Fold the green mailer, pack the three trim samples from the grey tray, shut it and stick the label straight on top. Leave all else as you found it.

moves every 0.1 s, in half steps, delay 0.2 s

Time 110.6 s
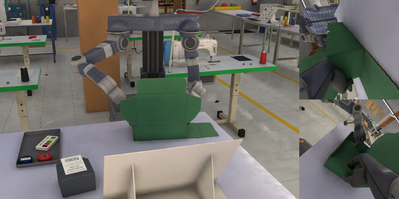C521 R480669604504600496599497515017t515533625i524565626m506564625r490540566l479539559e407612659 L541673604512551415599500514000t518460606i520447608m506455563r490457556l478458551e571665722

R502522501t502516494i499490497m500491497r500500497l500500497
R499526502t502519493i499491497m499492497r500500497e503506500
R499532502t502520493i499494498r500501498l501501497e503508500
R499538502t502519493i499495498r500501498
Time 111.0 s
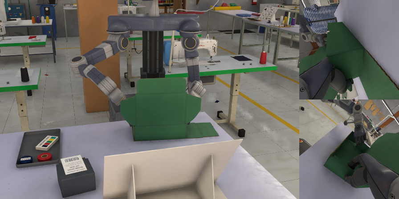C521 R481670604504600496599497515009t515535624i523558624m506558623r490542561l479539557e408613659 L541673604512551415599500514000t518460606i520447608m506455563r490457556l478458551e571665722

R499544502r500501498l501501498
R499548502l500500498
Rr500499499l500500498
Rr500499499l500501498
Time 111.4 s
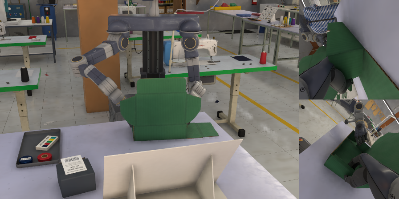C521 R481671604503600494599498515008t516532624i523556623m505555622r490545557l479540553e408613659 L541673605512551415599500514000t518460606i519447609m506455563r490457556l478458551e571665721

R493544502i500498500
Rl500501499
Rr500499500l500501499
R492540504t501521493
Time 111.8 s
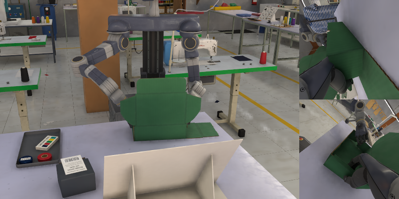C521 R482672604502600494599499516010t516531625i523556623m505555622r490544555l478541551e408613659 L542673605512552415599500515000t518460606i519447609m506455563r490457556l478458551e571665722

R491528505507504498500t501520494i500499500m500500501
R491516508507506498500t500515496
R492504509506506499500t500505499i500499500m500499500
R495496512506504502500t500499500i500500499m500499499r500500499
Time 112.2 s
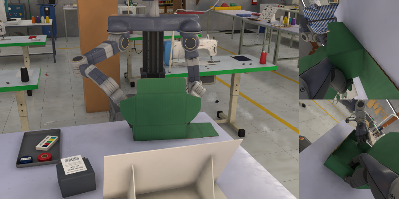C521 R481672604501600494599500515010t516531625i523556624m505556623r490544556l478542550e408612659 L541673604512552415599500514000t518460606i519447608m506455563r490457556l478458551e571666722

R498496509503504513500t501497500i500501499m500501499e501476493
R502500504499504523500t501496500i500502500m500502499e512462479
R507508504497502529500t500496500m500502499
R509512502497500532500
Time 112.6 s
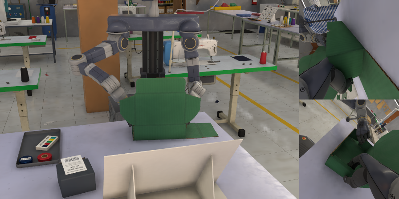C521 R480671606490599495599510513015t516529625i523559624m505558623r490544555l478542550e409607657 L541673604511551415599500514000t518460606i520447608m506455563r490457556l478458551e571665722

R507514501496500530500t500499500
R504514501495500527500i500500499
R502510501497500516500
R502504501
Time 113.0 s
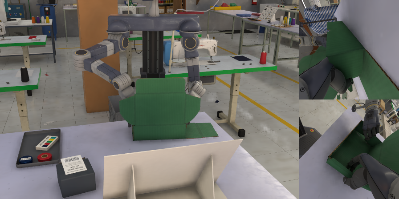C521 R481674606469595492594532512018t516527625i523560624m505559622r490544555l478542550e415601651 L541673604511551415599500513000t518460606i520447608m506455563r490457556l478458551e571665722

Ri499500500
Rt499506500i500506502m501506503r500496511l501497509
Rt499507500
Rt499506500
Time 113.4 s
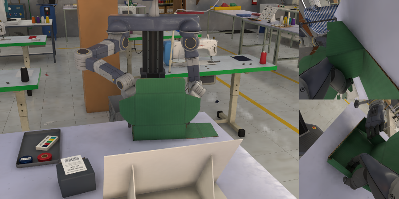C521 R481674606467594492593534512019t516530625i523564624m506563624r490541561l479539555e416601650 L541673604511551415599500513000t518460606i520447608m506455563r490457556l478458551e571665722

Rt500505499i500498500m500498500
Rt502515495i499491498m499490497r500500498l500501499
Rt503525489i498485495m499485493r500500497l501500497
Rt503526488i498486495r500500497l501501497
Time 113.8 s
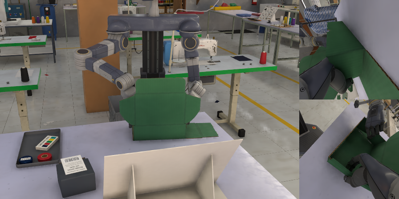C521 R480674606467594492593534512015t515534624i523564625m506563624r490540565l479539559e415601651 L541673604511551415599500513000t518460606i520447608m506455563r490457556l478458551e571665722

Rt503526489m500489495r500500497l501501497
Ri499491497
Rr500500497l500500498
Rl500500498
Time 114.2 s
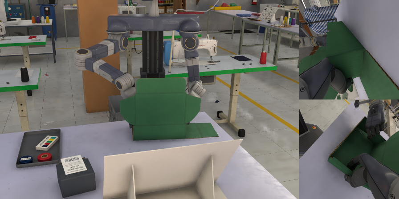C521 R480674605467594492593534512007t516537623i522558623m506558623r490540562l479540555e415601651 L541673604511551415599500513000t518460606i520447608m506455563r490457556l478458551e571665722

Rr500501497l500500498
Rl500501498
hold
Rr500501497l500501498
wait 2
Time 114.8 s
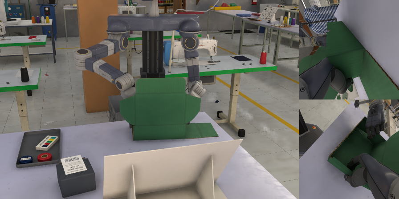C521 R480674605467594492593534512006t516537623i523558623m506558623r490542558l478541552e415601651 L541673604511551415599500513000t518460606i520447608m506455563r490457556l478458551e571665722

R504506501500502497500
R503510500501504493500
R502514501e499508502
R502520501l500501500
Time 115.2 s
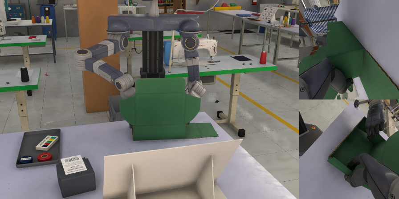C521 R480675605469595492594532511006t516536623i523557623m506557623r490543556l478541551e415602651 L541673604511551415599500513000t518460606i520447608m506455563r490457556l478458551e571665722

R502524501i499494498
R502524501t503526488i499495498m499494497
R500522500t503527488m499495499
R500520500
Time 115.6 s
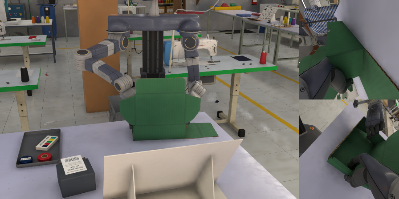C521 R480676605470595492595531510005t516535623i522555622m506555621r490543556l478542551e415602651 L541673604512551415599500514000t518460606i520447608m506455563r490457556l478458551e571665722

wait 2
R502510501t501514495i500498499m500497499
R504502501t500501500i500499500m500499500r500500501
R504500501t500499500i500501500m500501500r500500501
R504498501t500498500i500503500m500503500r500500499
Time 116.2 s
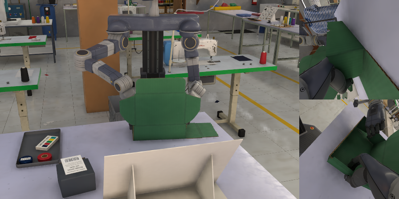C521 R480676605470595493595531510006t516534624i522555622m505555622r490543556l478542551e415603651 L541673604511551415599500514000t518460606i520447608m506455563r490457556l478458551e571665722

Rt500499499i500503500m500504500r500500499
R502498501
hold
hold
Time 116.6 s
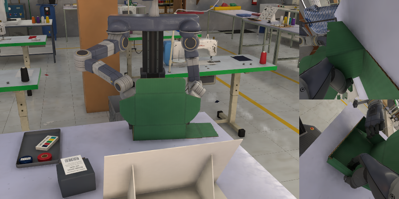C521 R481676606470595493595531510013t516531623i522559622m505559622r490543556l478542551e415603651 L541673604511551415599500513000t518460606i520447608m506455563r490457556l478458551e571665722

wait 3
R500502500
hold
hold
Ri500499500
hold
R500498500493498502500t500499500
R500494503482494503500i499500500
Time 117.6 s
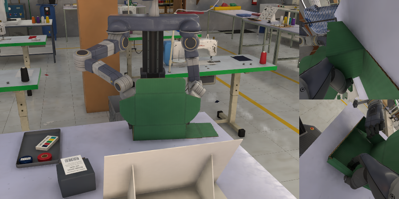C521 R480676606470595493595531510013t516531623i522559622m505559622r490543556l478542551e415603651 L541673604511551415599500513000t518460606i520447608m506455563r490457556l478458551e571665722

R501492506473492504500t500498500i499501500m500501500e477480512
R501492506471490504500e477474512
R499492504472490505500
R499494504473490504500i500498499
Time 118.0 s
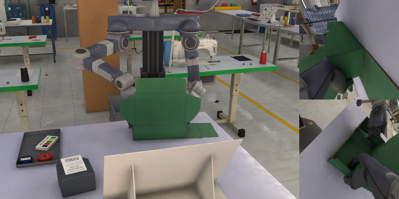C521 R480675606468592478593534510016t516530623i521561623m505560622r490543556l478542551e411599653 L541673604511551415599501513000t518460606i520447608m506455563r490457556l478458551e571665722

R501496506473488504500
R499500507472488505500i501496499m500499500
R501500506479490503500
R500498503490496500500i500495499
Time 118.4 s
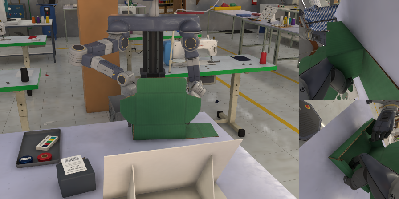C521 R480673606468584456591539510017t516530623i521562623m505560622r490543556l478542551e407596656 L541673604511551415599501513000t518460606i520447608m506455563r490457556l478458551e571665722

R500500500497500500500
hold
Rt499502501i501506502m501502503r500497510l501497509
Ri502507502
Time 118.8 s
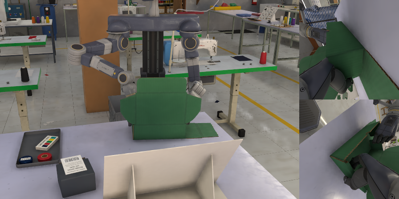C521 R480673606469580449591541509016t516530623i522561623m505560622r490543556l478542551e406596657 L541673604511551414599501513000t518460606i520447608m506455563r490457556l478458551e571665722

Rt500503501m501500503
R502500501t500504501m500502501
Rt500504500
Rt500501499m500498499
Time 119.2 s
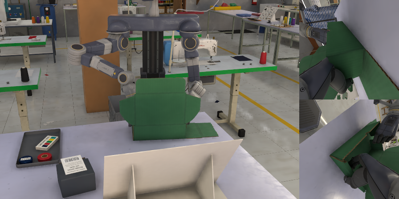C521 R480673606469580449591541509018t515532625i524568625m507562626r490540566l479539560e406596657 L541673604511551415599500513000t518460606i520447608m506455563r490457556l478458551e571665722

Rt501511496i499495499m500492497r500500499l500500499
Rt502521492i498489497m499486495r500500497l501500497
Rt503528488i498486496m499484493
Ri499490497r500500497l501501497
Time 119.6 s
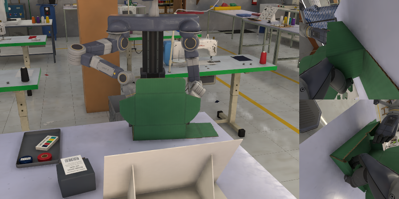C521 R480673606469581449591541509013t515535623i524566625m507561625r490540565l478539559e406596657 L541673604511551415599500513000t518460606i520447608m506455563r490457556l478458551e571665722

Rm499487494r500500497
Rm499486493l500500498
Rr500500497l500500498
Rl500500498
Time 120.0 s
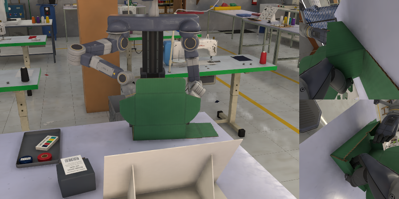C521 R479673606469581449591541509007t515538623i523561623m506559624r490540561l479540555e406596657 L541673604511551415599500513000t518460606i520447608m506455563r490457556l478458551e571665722

hold
Rr500501498l500501498
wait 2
R504496501502500488500r500501499l500501499
R503494503503500474500
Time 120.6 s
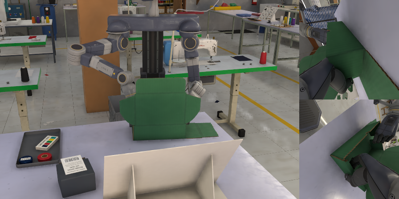C521 R479673606469581449591540509007t515538623i523561623m506559624r490541557l478541552e406596657 L541673604511551415599500513000t518460606i520447608m506455563r490457556l478458551e571665722

R502494501503500468500e460526542
R502494501503500468500t502525489i499492498m499486493r499501499
R502496501503500474500
R502496501502500478500
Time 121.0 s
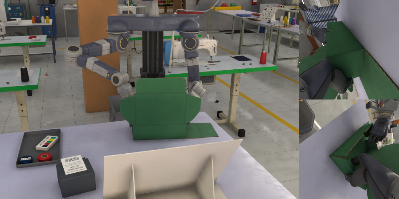C521 R479672606485586451597523510005t515539623i523560623m506558624r490542556l478542551e398602665 L541673604511551415599500513000t518460606i520447608m506455563r490457556l478458551e571665722

R502496501501500480500
R502498501501500483500
R503498500502500488500
Rt503526487i499496498
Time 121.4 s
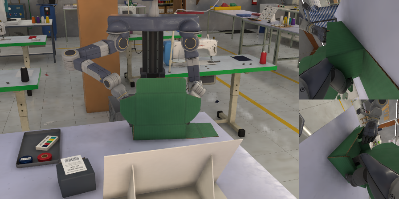C521 R479672606500588453599506511004t515538623i523558623m506557624r489543556l478542551e395609671 L541673604511551415599500513000t518460606i520447608m506455563r490457556l478458551e571665722

R503498500
hold
R503498500500500497500
R502498501500500487500e495522519
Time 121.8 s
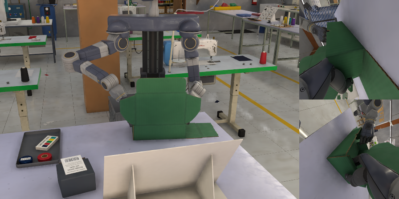C521 R479672606501588453599504511004t515539623i523558623m506557624r489543556l478542551e395610672 L541673604511551415599500513000t518460606i520447608m506455563r490457556l478458551e571665722

R500500500502502478500
R500504500503502481500
R501508498500500490500
R503512497t502527487i500497499r500500499
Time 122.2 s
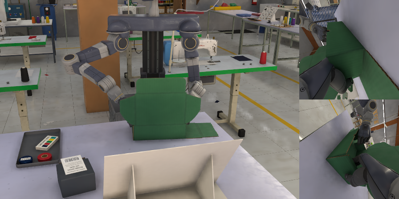C521 R479672606510588454599494511004t515538623i522558623m506557624r489544556l478542551e394615676 L541673604511551415599500513000t518460606i520447608m506455563r490457556l478458551e571665722

R503518497
R501524496
R501528496503500497500t503527487i499495498m499488494
R499534494
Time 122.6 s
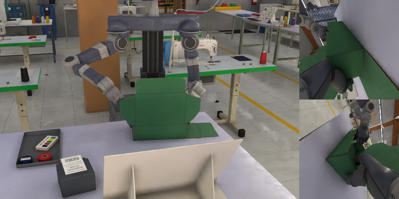C521 R480672606512587453599493511004t515537623i523557623m506556624r489544556l478542551e394617677 L541673604512551415599500514000t518460606i520447608m506455563r490457556l478458551e571665722

R501540493t503528487e507520501
hold
hold
Rm500489494
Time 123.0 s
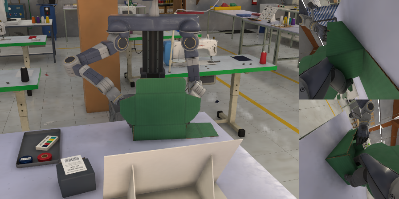C521 R480672606512587452599492511004t515537623i522556622m505555624r489544556l478542551e394617677 L541673605512551415599500514000t518460606i519447609m506455563r490457556l478458551e571665722

hold
Rt503526489i500497499m500491495
Rt502521492i500499500m500493496
Rt501515495i500500501m500495498
Rt500505499i499500500m500498500
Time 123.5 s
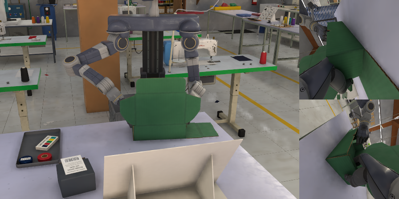C521 R480672606512587452599492511004t515537624i523556622m505556624r489544556l478542551e394617677 L541673605512551415599500514000t518460606i519447609m506455563r490457556l478458551e571665722

Rt500499500i500500499m500501500r500500501
R498536493i500502500m500502500r500500501
Rt501501499i501500500r500500501
Ri500498500
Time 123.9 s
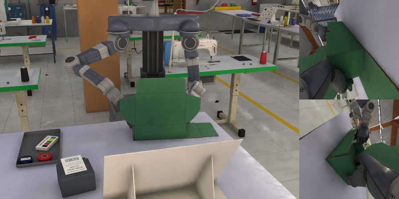C521 R480673606513587452599492511008t515533624i522556622m505556624r489544555l478542551e395618677 L541673605512551415599500514000t518460606i519447609m506455563r490457556l478458551e571665722

Ri500495499
Rt501504499
Rr500501502
Rt501505499
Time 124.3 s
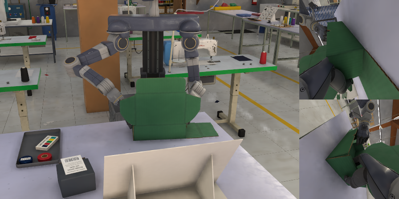C521 R480673606513587452599491511009t515532624i523554622m505558624r490544555l478542551e395618677 L541673605512551415599500514000t518460606i519447608m506455563r490457556l478458551e571665722

Ri499499500
R494530495i499500500m500501500r500501502
R495522496
R497512497506500505500t502504499m500502500r500501502
R498502499505500507500t502503498i500500499
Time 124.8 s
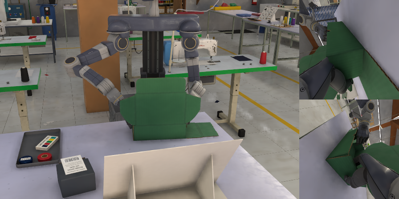C521 R480673606513587452599491511009t515533624i522555623m505558624r490544556l478542551e394618677 L541673605512551415599500514000t518460606i520447608m506455563r490457556l478458551e571665722

R500492497505500507500t501500498i500501499m500504500r499500502
R503480497512498510500t500496500i501506501m500505501r500498505l500500503
R503468497520498514500t500494501i501508502m500506501r500497506l500499503
R504462498529500511500t499494502i501508503m501504501r500498503l501497504e518446453
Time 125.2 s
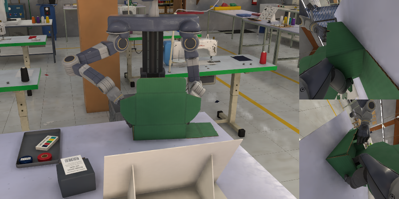C521 R480670605507591458599497512015t516532623i523560623m505563625r490543560l478541553e395614674 L540673605511551415599500513000t518461606i520447608m506455563r490457556l478458551e571666722

R503458500535500508500t499496501m501503500r500498504l501498504e521450455
R503456500535500505500l500500503e525462461
R504456501534502503500r501499503l500501503e524464465
R513462500532508503500t500499500l500500502e523468469
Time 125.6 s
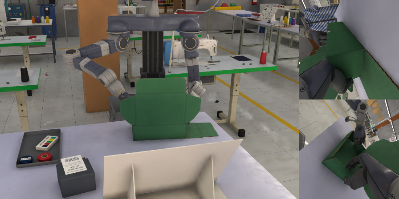C521 R479662606502598479599500511024t515527624i523567626m506567625r490541564l478539557e399603664 L540673605511551414599500513000t518461606i520447608m506455563r490457556l478458551e571665722

R524470499524518502500
R541484500514532502500
R553496502506546499500l501500501
R557500503503552500500e508460491
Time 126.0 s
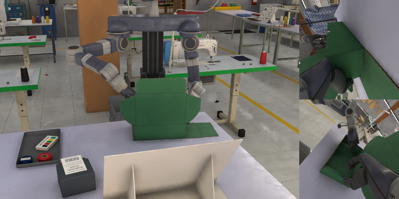C521 R484656607500600497600500497025t515527624i523567626m506567625r491541566l478539559e404597659 L540673605511550414599500513000t518461606i520447608m506455563r490457556l478458551e571666722

R558500502501552498500e521446481
R560502500501552498500
R558504502501550498500i500499499
R551510504501546498500t500501500m500499500
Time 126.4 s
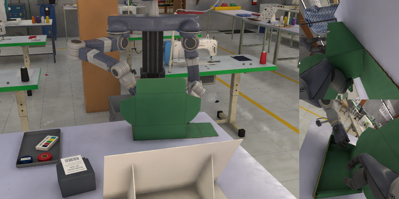C521 R496656607499600499591500460025t515527624i523567626m506567625r491541566l479539560e408587655 L540673605511550414599500513000t518461606i520447608m506455563r490457556l478458551e571665722

R540522502501538498500
R526542500501522498500i500501500e536496478
R513560500e525520482
R503570500
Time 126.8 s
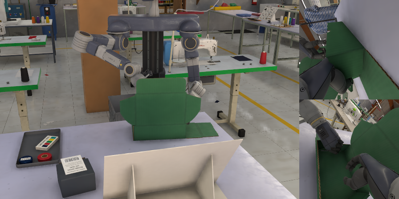C521 R505661608500600500578500437024t515528624i523566625m506566625r491541566l479539560e417579650 L541673605511550414599500513000t518461606i520447608m506455563r490457556l478458551e571665722

R500570500
R501560498500502500500
R501550498
R502540501e507524495
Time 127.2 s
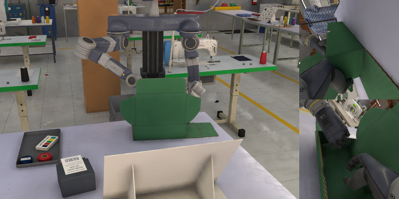C521 R505675608500600500577500436024t515528624i523566625m506566625r491541566l479539560e420588647 L540673604511550414599501513000t518461606i520447608m506455563r490457556l478458551e571665722

R502530501
R500526500
Rt501500500i500501500
Rt501504500i500499500m500498500r499500499l500500499
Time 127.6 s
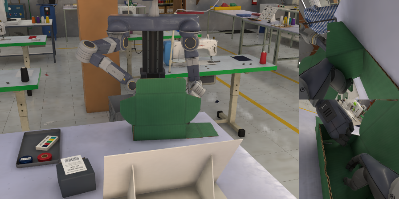C521 R506679608500600500577500436025t514526624i523566625m506566625r491541566l479539560e421590647 L541673605511550414599500513000t518461606i520447608m506455563r490457556l478458551e571665722

Rt502510499i500497500m500496499r499500497l500500497
Rt502516497i499494499m500494498 Lt502488493i502512492
Rr500500497l501500497 L499512486494502498500t500496498i500504498
Rt502513497i500496499r500500497 L499508486498502499500t500501500i500499500
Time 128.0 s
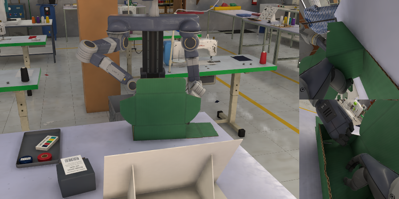C521 R506679608500600500577500436022t514527624i523565625m506562624r490540563l479539557e421590647 L541673605512551415599500514000t518461606i519447608m506455563r490457556l478458551e571665722

Rt502509498m500501500l501501498 L500502487502502501500t500502500i500498500
Rt501497502i501506502m500507503r500499503l500500502 L505498488506500502500t500501500i500499500
Ri501507502l500500502 L505492491509502502500t500501500i500499500
Rt502497502i501507502 L504486493514502502500t500504500i500496500
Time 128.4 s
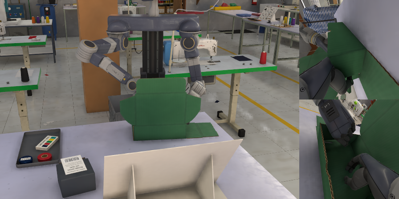C521 R506679608499600500577501436018t514529623i523561624m506562624r490540562l479540556e421590647 L540673604511555417599500513000t517463606i519445608m506455562r490457556l478458551e577664718

Ri501506501r500500502l500500502 L502484494519504503500t500511500i499489500m500499504r500501502l501502503
Ri501505501 L500482497520504504500t500504500i499495500m500501506r500502506l501503505
Ri501505501m500502500r500501501 L501476498527496505500t500508502i499491500m500500506r500501504l500501503
Rt503501501 L500468497533490507500t500503501i499495500m500501505l500501505
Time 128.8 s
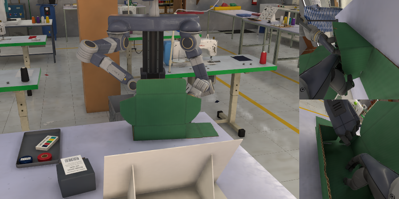C521 R506679608500600500577500436026t514525624i524566625m506565625r490539566l479540559e421590647 L541669604508568427599500511008t517470606i518438608m506455567r490459560l478460554e588660709

Ri500504501m500502500 L500462497538486508500t500506500i499493500m500501505r500500502
Rt503502501m500501500 L501464498539484506500i499497500m500501504l501501504
Rm500499500 L504466498539486506500t499506500i499495500m500501503r500500502l501500502
L510470500538486511500t499504500r500500502
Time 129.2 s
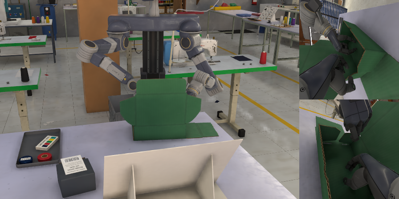C521 R506678608500600500577500436027t514526625i524567626m506567625r490540566l479540559e421590647 L541663604510584447598501520017t517475607i517431608m506456573r490459562l478461558e595652693

Rt503503500 L525472508536482517500t499505500i499495500r500500502
Ri500502500 L539476512534480525500
Ri500501500 L553484515533478530500t499504500i499496499r500501501
Rt503503499 L553492515528480526500i500498499r500501501
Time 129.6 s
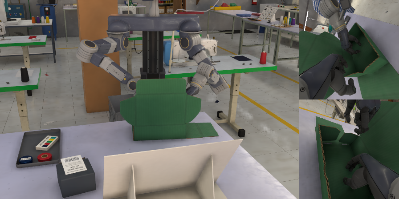C521 R506678608500600500577501436026t514526625i524568626m506566625r490540566l479540559e421590647 L545657607503596473594506533025t516481607i516425608m506457574r490459565l479461559e599646686

L529500509516490516500
Rt504504499 L507502501r500500501
Ri500500501
Rt504506500
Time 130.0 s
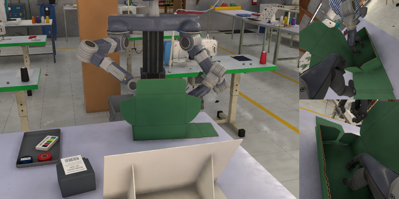C521 R506679607500600500577500436027t514525624i524568625m506566625r490540566l479540559e421590647 L552656609493599485590513542028t516484607i516423607m506457574r490460566l479461559e600647688

R500500500 L500502500500500500500
Rt504507500
Rt500501500i500499500
Rt498498500
